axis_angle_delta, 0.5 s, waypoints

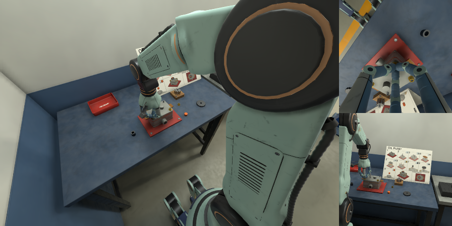R 409 28 97, 4 -2 -100, 96 27 3, 0, tips 0 -7 143, 7 4 144, -7 4 144. Camera 47 168 554, 55 -36 -76, -55 -84 0

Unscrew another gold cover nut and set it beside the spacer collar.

position: -0.1 0.0 -0.3; rotation: -0.04 0.02 1.00 67.3; gripper: 1.7; thumb: 0.0 1.6 -1.1; index: -2.5 -1.5 -2.1; middle: 2.4 -1.4 -2.0
